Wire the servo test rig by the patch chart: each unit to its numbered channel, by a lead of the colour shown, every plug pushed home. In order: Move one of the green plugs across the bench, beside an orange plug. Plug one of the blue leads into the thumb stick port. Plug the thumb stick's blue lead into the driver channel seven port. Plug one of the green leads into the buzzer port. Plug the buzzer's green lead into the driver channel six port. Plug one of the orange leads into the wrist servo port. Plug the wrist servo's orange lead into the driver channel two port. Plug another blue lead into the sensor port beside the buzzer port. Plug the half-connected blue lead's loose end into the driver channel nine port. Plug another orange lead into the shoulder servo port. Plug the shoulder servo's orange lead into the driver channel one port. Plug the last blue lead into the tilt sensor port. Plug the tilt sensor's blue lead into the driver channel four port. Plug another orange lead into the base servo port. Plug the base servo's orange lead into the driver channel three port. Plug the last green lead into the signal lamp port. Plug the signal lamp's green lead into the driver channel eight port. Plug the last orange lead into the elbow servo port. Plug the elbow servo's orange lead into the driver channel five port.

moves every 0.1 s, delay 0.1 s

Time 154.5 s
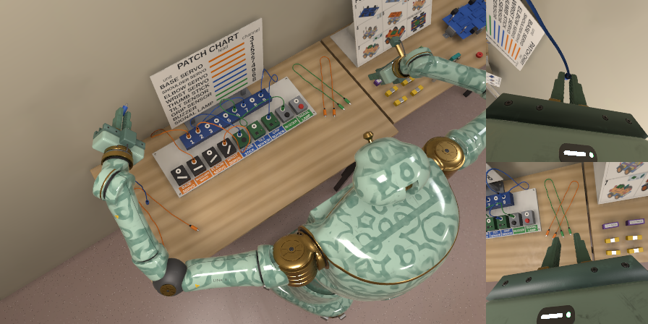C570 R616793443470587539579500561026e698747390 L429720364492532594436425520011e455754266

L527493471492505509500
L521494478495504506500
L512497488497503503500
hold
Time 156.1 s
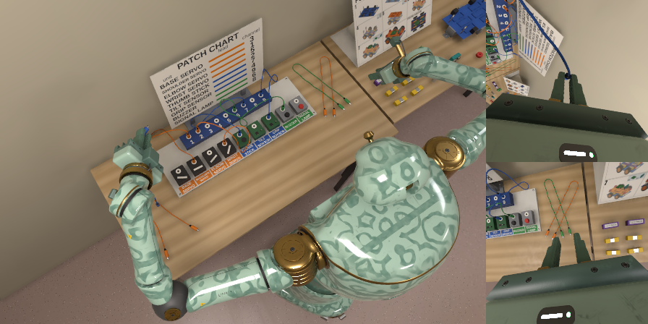C570 R616793444470587539579500561026e698747390 L440717353494541591448421532011e456750258

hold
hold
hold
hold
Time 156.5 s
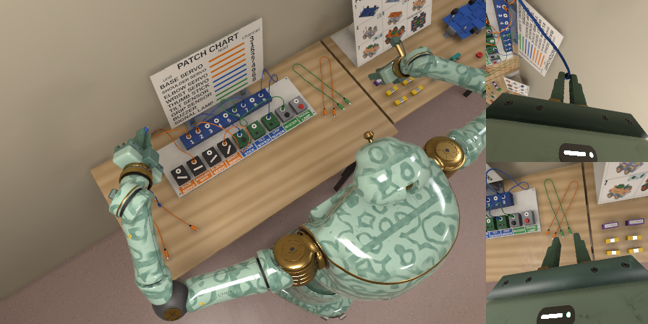C570 R616793444470587539579500561026e698747390 L440717353494541591448421532011e456750258

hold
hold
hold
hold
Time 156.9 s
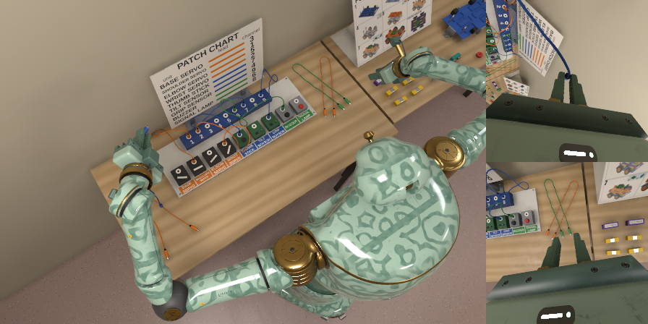C570 R616793444470587539579500561026e698747390 L440717353494541591448421532011e456750258

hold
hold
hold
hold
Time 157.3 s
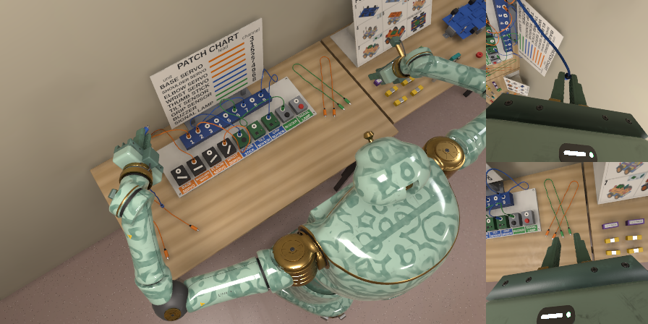C570 R616793444470587539579500561026e698747390 L440717353494541591448421532011e456750258

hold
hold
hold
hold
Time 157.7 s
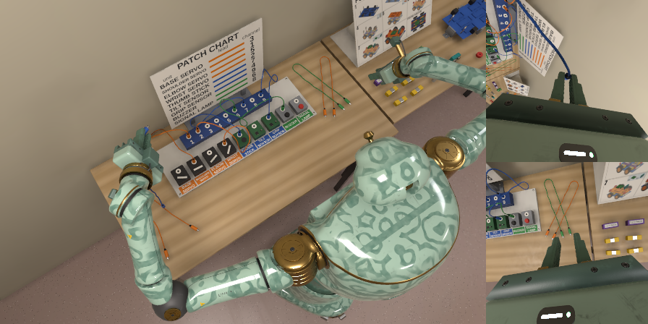C570 R616793444470587539579500561026e698747390 L440717353494541591448421532011e456750258

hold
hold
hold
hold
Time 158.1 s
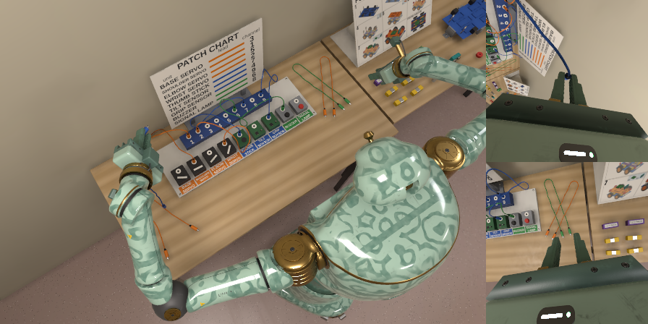C570 R616793444470587539579500561026e698747390 L440717353494541591448421532011e456750258

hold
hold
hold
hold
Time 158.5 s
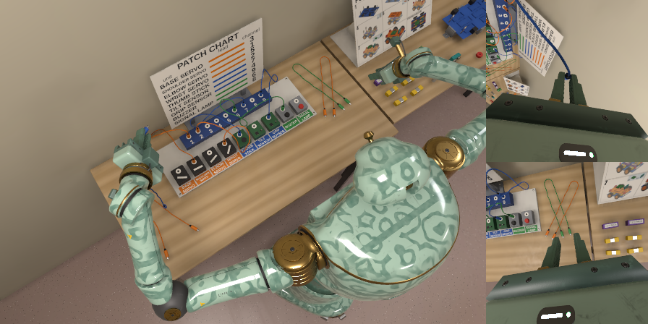C570 R616793444470587539579500561026e698747390 L440717353494541591448421532011e456750258

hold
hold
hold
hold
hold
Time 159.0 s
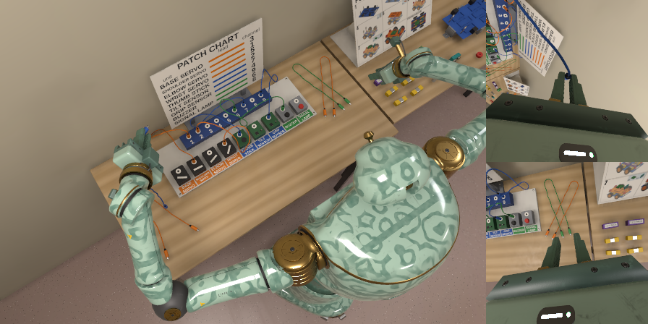C570 R616793444470587539579500561026e698747390 L440717353494541591448421532011e456750258

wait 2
L503499499
L514498494498503503500
L529497489496507506500
L546501493495511507500e501498497
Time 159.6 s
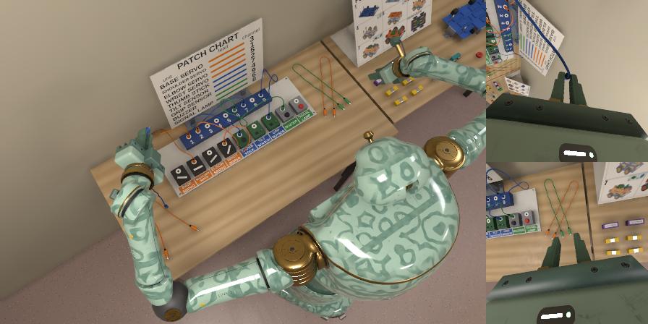C570 R616793444470587539579500561026e698747390 L443717351495543590451420535011e457749256

L558507501495514506500
L563512506495518504500
L564512507496521502500
L565512507498523500500
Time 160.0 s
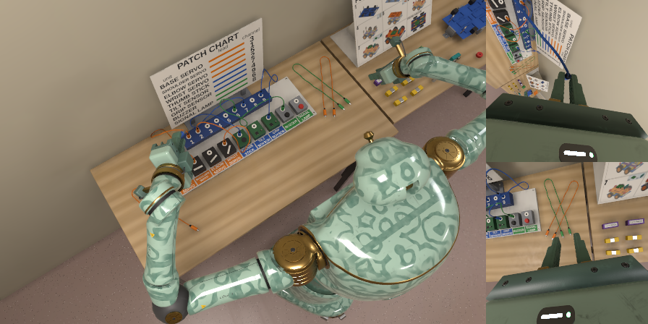C570 R616793444470587539579500561026e698747390 L468720351511549587467419549011e456749258

L565512508499524499500
L564514511498524498500e493511536
L562518513496523497500e493514542
L557526513494522497500e496515542
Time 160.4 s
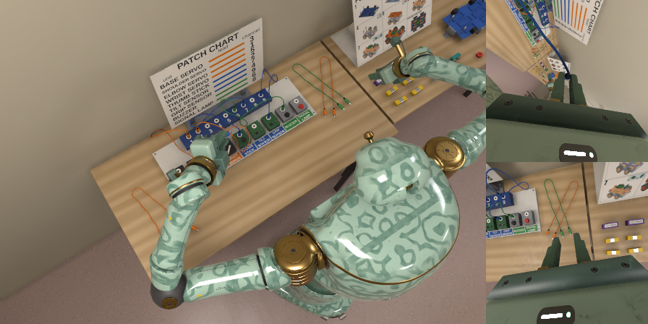C570 R616793444470587539579500561026e698747390 L495726355539551577485421560011e454753272

L552534513492521497500
L546541513491519496500
L541546512490517497500
L537549511489515498500e508526533
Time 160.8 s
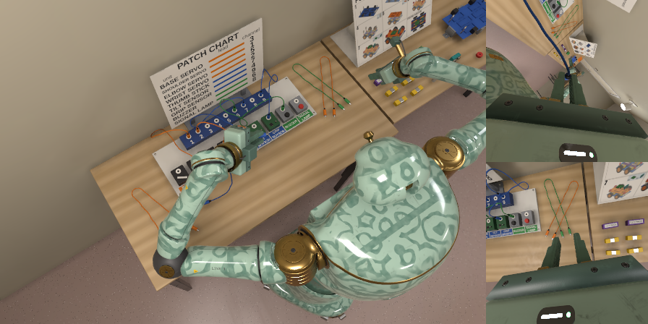C570 R616793444470587539579500561026e698747390 L516742361561557556501430571011e455761287

L534551510489514500500e510527532
L532552512492513502500e513526531
L529551514494511505500e515525530
L527551517497510508500
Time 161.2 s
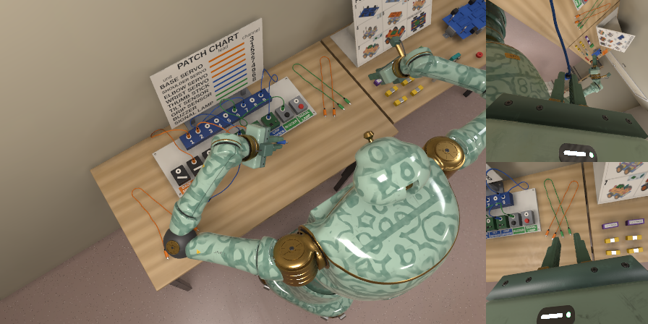C570 R616793444470587539579500561026e698747390 L530764366569564534517440579011e460773301

L526552521501509510500
L523551524503509512500
L518551527505508515500e524522529
L510549532507506519500e525519528
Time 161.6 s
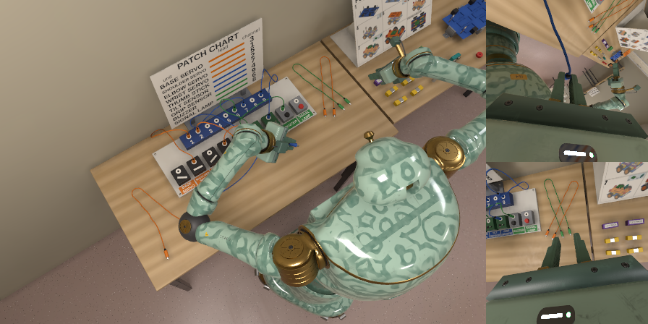C570 R616793444470587539579500561026e698747390 L541786375563574524537444574011e470782313

L502545538510504522500e524514526
L488533544512502524500e520505524
L474521549514500526500e515500521
L463508549515498527500e511494518
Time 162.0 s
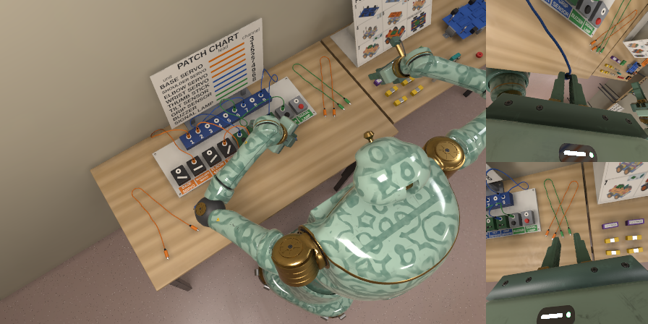C570 R616793444470587539579500561026e698747390 L540804392538587532559450564011e479786324

L457501547515497528500
L453503543512496529500
L452511538509497530500
L461526529504500530500
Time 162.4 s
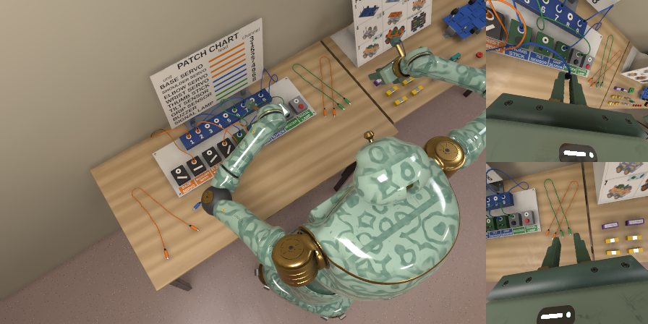C570 R616793444470587539579500561026e698747390 L522807412501587549574467558011e482783330

L472540520500502529500
L484547510498503522500
L493546503498503514500
L497538500499502508500
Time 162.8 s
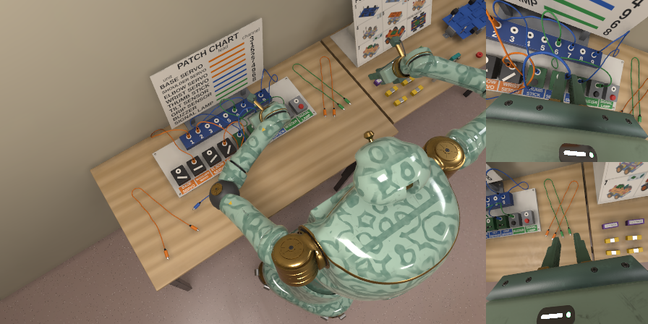C570 R616793444470587539579500561026e698747390 L513824419473583549583495555011e489787332

L499528500
L499515500
hold
hold
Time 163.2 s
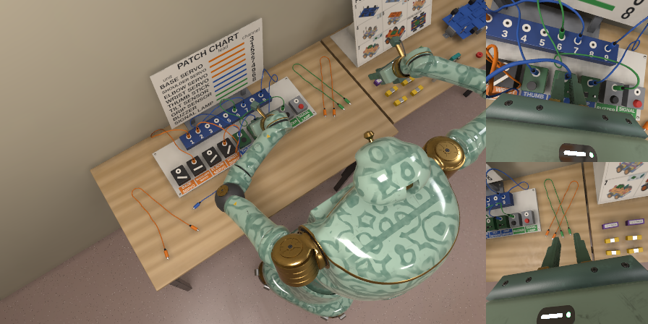C570 R616793444470587539579500561026e698747390 L512834419469582549584500554011e490790332

hold
hold
hold
hold
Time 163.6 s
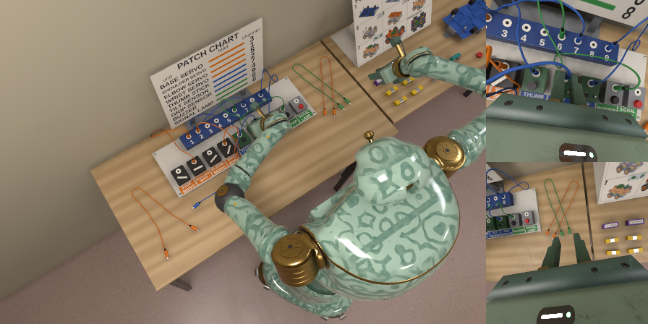C570 R616793444470587539579500561026e698747390 L512834419469582549584500554011e490790332

L500505499
L499510499500500501500
L500511500
L500509500
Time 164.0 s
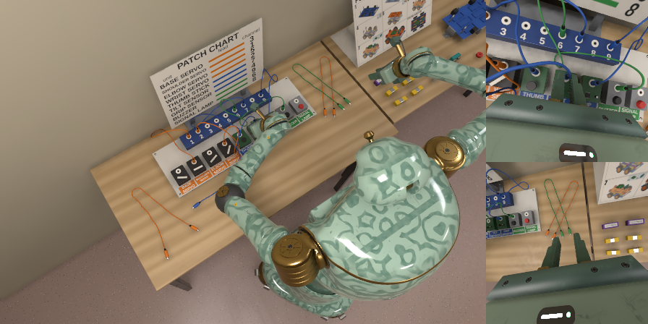C570 R616793444470587539579500561026e698747390 L512837419468582548584500554011e491791331

L500509499
L500510499
L499511499
L499512499
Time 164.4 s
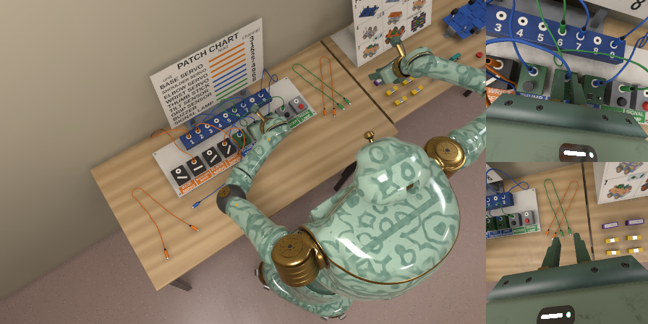C570 R617793444470587539579500561026e698747390 L512840419468581549584500554011e492792331

L499511499e501500502
hold
hold
L499502499
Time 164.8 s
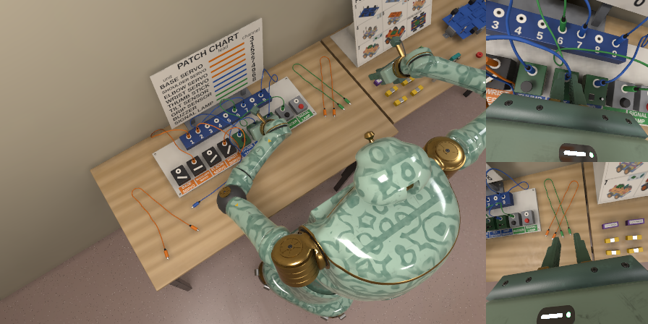C570 R616793444470587539579500561026e698747390 L512842419468581550584500554011e492792331

L499499499
L500498499
hold
hold
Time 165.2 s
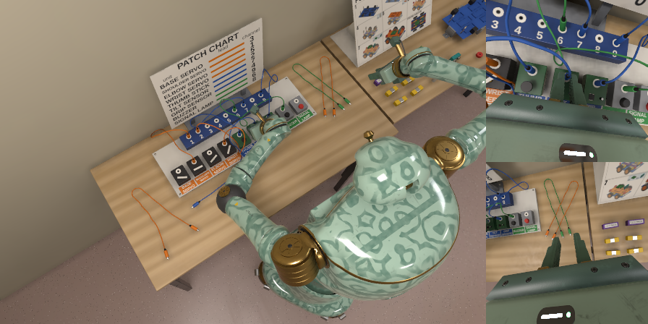C570 R616794444470587539579500561026e698747390 L512842419469582549584500554011e492792331

L500498499500500500515
hold
hold
hold
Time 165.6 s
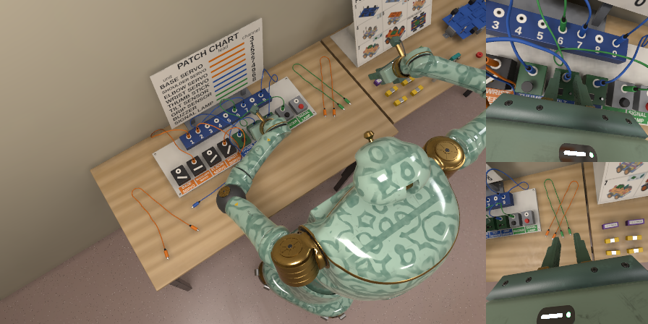C570 R616793444470587539579500561026e698747390 L512841419469582549584500554026e491792331

L500494496
L502483489
L498474477498503501500
L490471465495507503500
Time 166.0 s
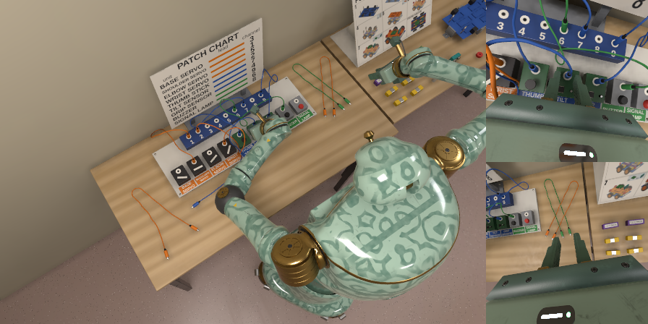C570 R616793444470587539579500561026e698747390 L513837416469582549585500553026e488792328

L481473457491513507500e466486477
L475481455485520513500e466480478
L472489456480524517500
L471493457477525518500
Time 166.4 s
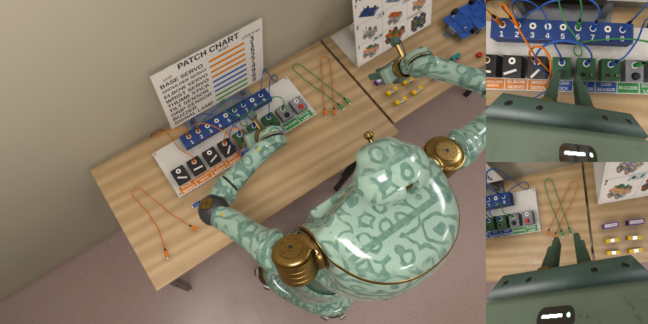C570 R616793444470587539579500561026e698747390 L504827398468584543593520531026e474785319

L470497458475525517500
L469499459472525516500
L468502459470523514500
L466504458469520512500
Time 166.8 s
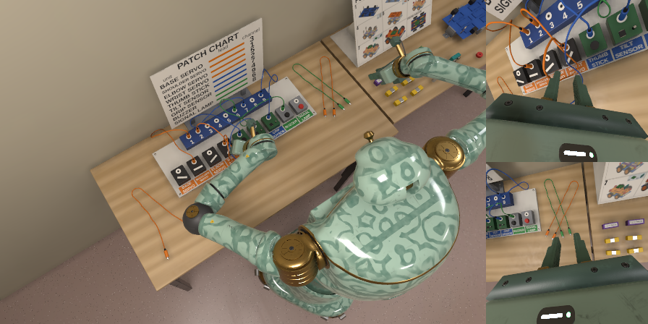C570 R616793444470587539579500561026e698747390 L491826381459588524588545484026e466777312

L465506457468517509500
L464508456466514506500
L463511457465511505500
L464515458465509503500
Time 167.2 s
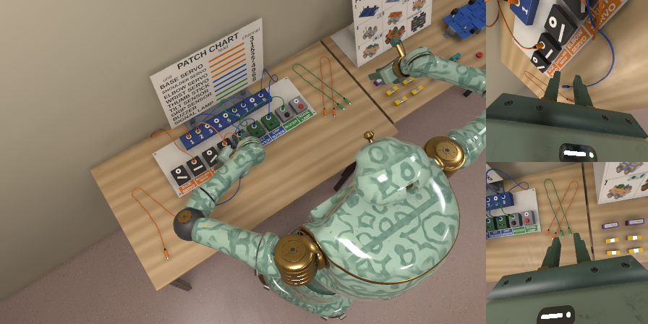C570 R616793444470587539579500561026e698747390 L476829363451587494574537444026e462771307

L467518461466507503500
L471521467469506503500e503499510
L478520476474505504500e506500515
L486517485480504504500e508501518
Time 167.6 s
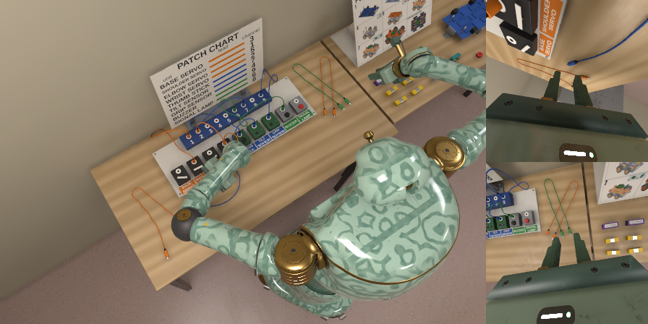C570 R616793444470587539579500561026e698747390 L463837348445574461566509425026e463771310

L494511493488503502500e507501515
L498505498495502501500e504500507
hold
hold
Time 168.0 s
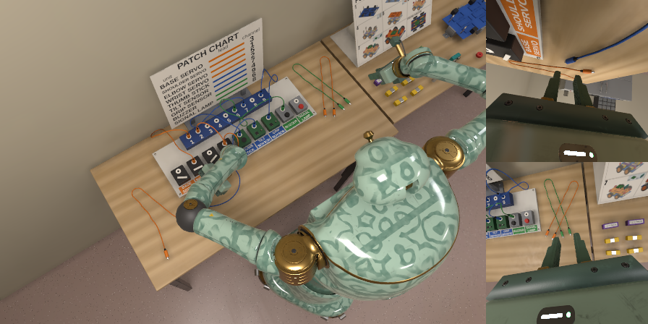C570 R616793444470587539579500561026e698747390 L460841345441565452563500422026e465771314

hold
hold
hold
hold
L501485498500503500500
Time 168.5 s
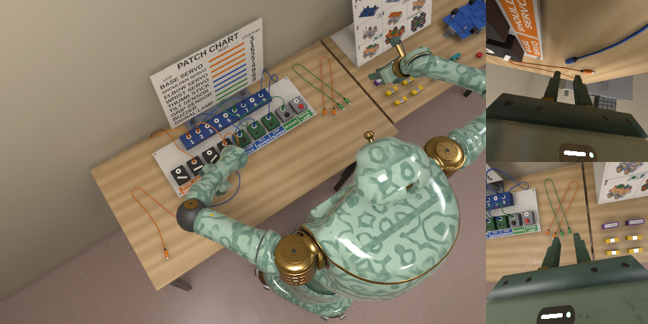C570 R616793444470587539579500561026e698747390 L460841345441565452563500422026e465771314

L501472497500508501500e491472499
L502471494500521502500e488473490
L503480491499533504500e489482484
L502500490498535506500e493501481
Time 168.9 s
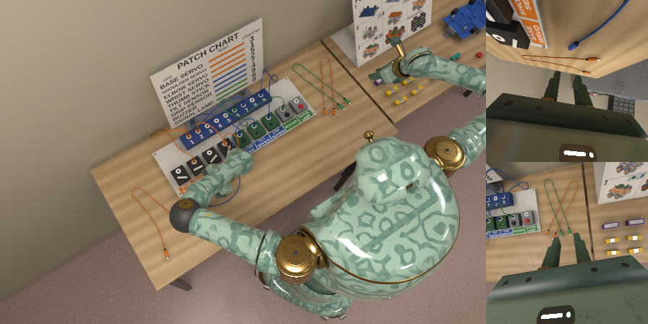C570 R616794444470587539579500561026e698747390 L461831343428563472537501407026e460762310

L500519491497530507500
L498527494498518505500
L497525498499508502500
L498515499
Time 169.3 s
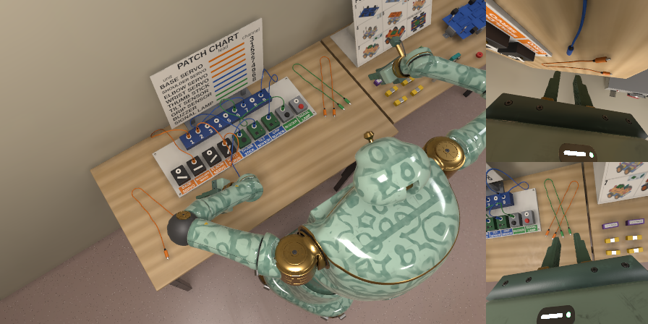C570 R616793444470587539579500561026e698747390 L460840341418557493509500400026e460769304

L500505499
hold
hold
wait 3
L496507501
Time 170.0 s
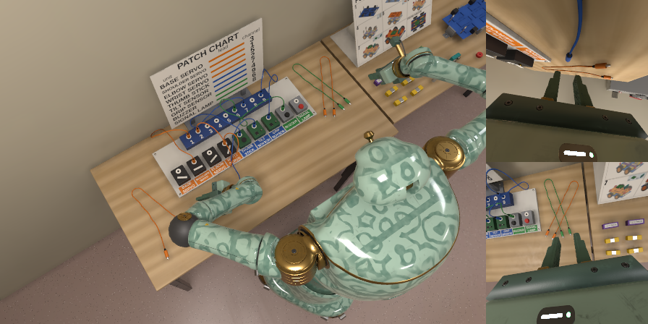C570 R616793444470587539579500561026e698747390 L460841340418557493508500400026e460770304

L492515501500499500500
L493520501
L495521501
L496517500
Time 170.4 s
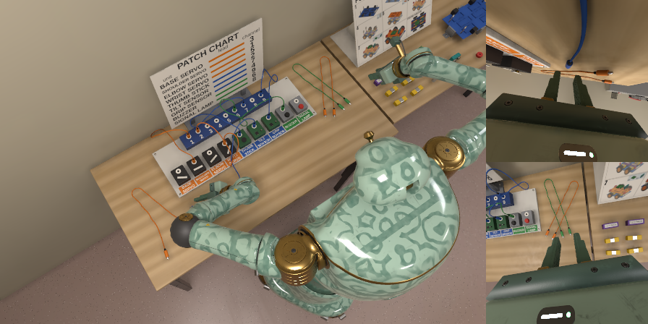C570 R616793444470587539579500561026e698747390 L458848341418557492510500400026e462774304

L498512500
L499505500
hold
hold
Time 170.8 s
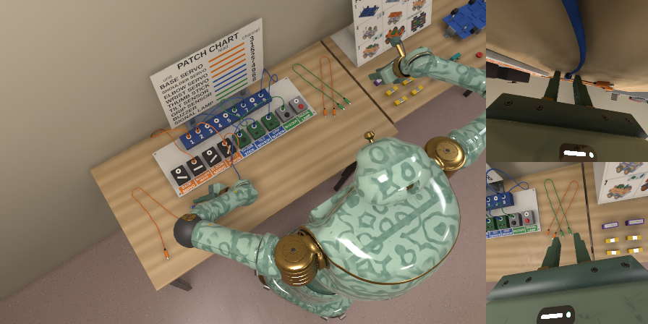C570 R617793444470587539579500561026e698747390 L457852341418557492509500400026e463776304

L500501500500500499474
L500500500
hold
hold
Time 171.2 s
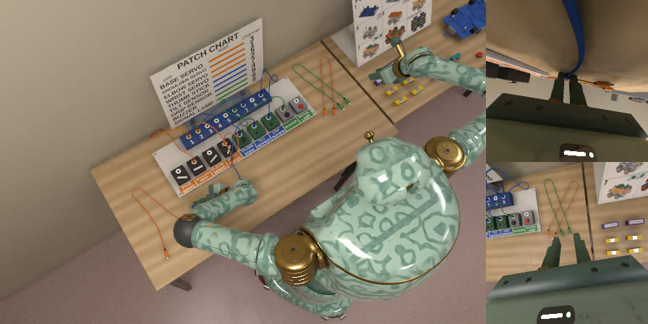C570 R616793444470587539579500561026e698747390 L457852341418557492509500400011e462776304

hold
L499487500501500499500
L500472502503499498500
L501460509511495496500
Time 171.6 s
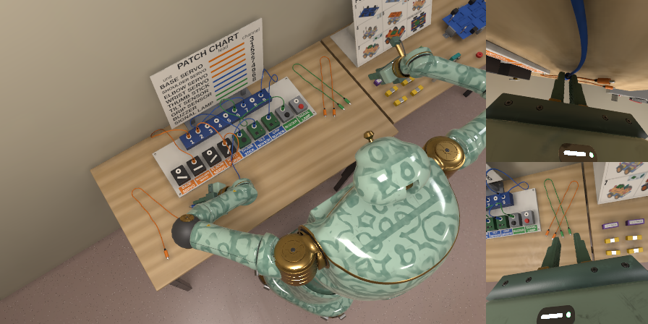C570 R616793444470587539579500561026e698747390 L457846342420559493510502400011e460772302

L503453518519491494500
L505454528525487492500
L507459535528485491500
L508464541530485491500
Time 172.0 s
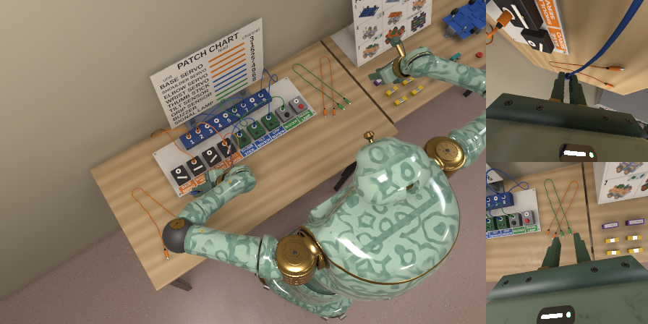C570 R616793444470587539579500561026e698747390 L459827353427569502528533410011e457763299

L509467545531485491500
L509469548531485490500
L508471549530485488500
L509475550529484487500
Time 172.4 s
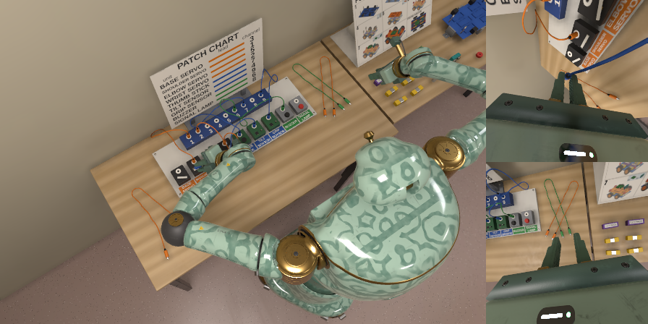C570 R616793444470587539579500561026e698747390 L463814373436575519554561441011e458759304

L509479551529483486500e506496519
L510483553528482484500
L511486554527483483500
L513491554527483481500
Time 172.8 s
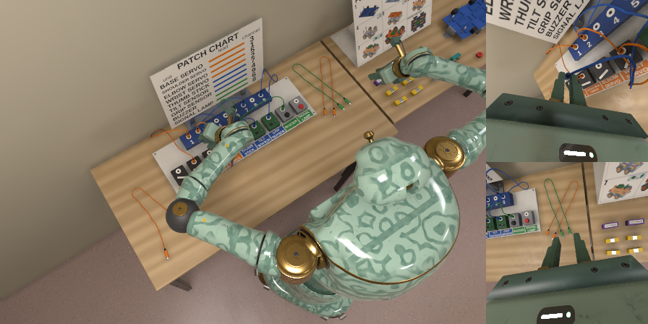C570 R616793444470587539579500561026e698747390 L467806395447578534578560485011e461758314

L514495554526482480500
L515503553523481479500
L515513550521481478500
L512530539517480478500
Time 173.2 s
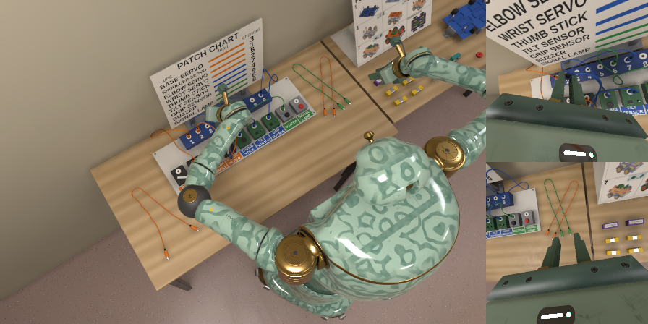C570 R616793444470587539579500561026e698747390 L473808418460579547591531526011e469764325

L508544526513479478500
L503551513509482482500
L501550504506486487500e512523502
L500541500503492493500
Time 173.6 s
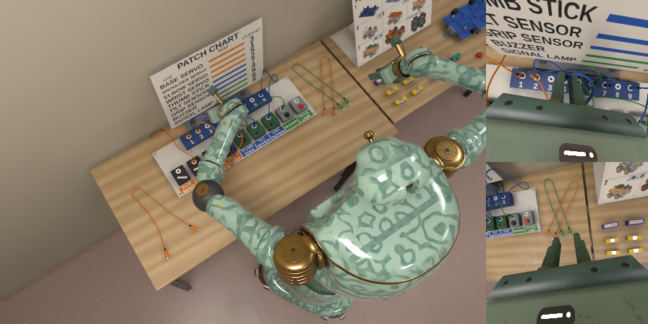C570 R616793444470587539579500561026e698747390 L475827426469582549585502552011e476775329

L500530498
L500517498
hold
hold
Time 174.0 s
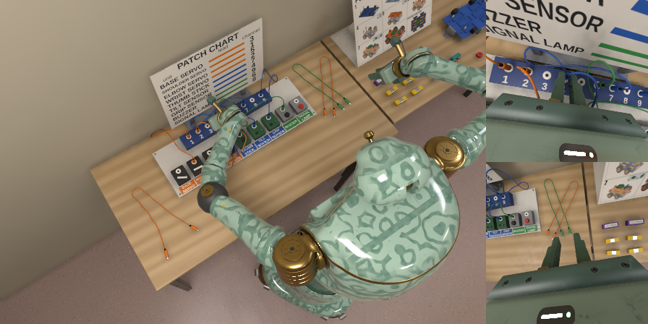C570 R616793444470587539579500561026e698747390 L475835425469582549584499554011e478779329

hold
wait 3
L499491498
L497484496
L494486490
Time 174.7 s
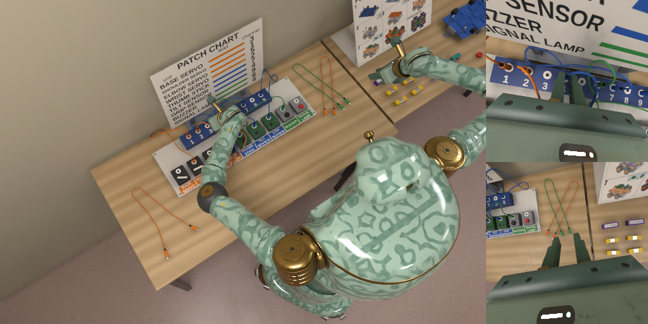C570 R616793444470587539579500561026e698747390 L475833425469582549584500554011e477777328

L491493484
L491503484
L493512487
L497517493
